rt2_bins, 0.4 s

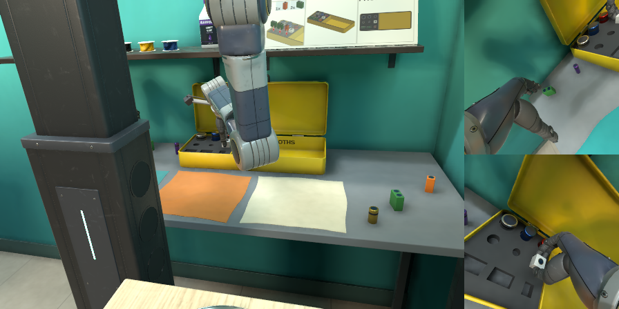R 489 -38 69, 5 2 -100, 100 -1 5, 23, tips 15 27 124, 23 64 126, 6 65 125, -10 43 56, -22 42 51. L 448 314 117, 0 0 -100, -96 27 0, 96, tips 15 12 123, 21 -106 124, 4 -106 125, -13 -107 122, -28 -104 102. Base. Camera -551 -370 480, 88 27 -39, 26 -96 -6

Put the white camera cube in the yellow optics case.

0 128 128 128 128 128 128 199 126 111 133 129 138 131 128 135 130 128 128 128 128 128 128 128 128 128 128 128 128 0 128 128 128 128 128 128 128 128 128 128 128 128 128 128 128 128 128 128
